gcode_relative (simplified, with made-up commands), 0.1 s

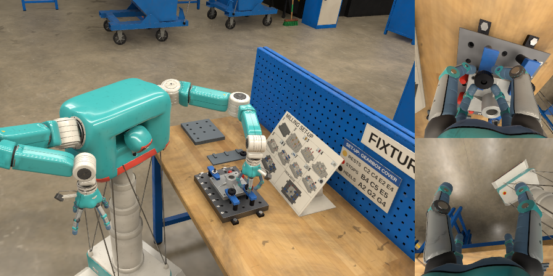R 289 -360 166, -1 0 -100, -17 98 0, 126, tips 0 -73 123, 72 0 123, 0 72 123, -72 0 123. L 544 226 96, 0 -1 -100, 55 -83 0, 40, tips 0 27 123, 27 0 123, 0 -27 123, -27 0 123. Base. Camera 1128 -865 1079, -51 68 -53, 77 63 6

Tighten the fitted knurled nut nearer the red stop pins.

T2 G91 G1 X0.0 Y0.0 Z0.0 A0.0 B0.0 C0.0 S31.3
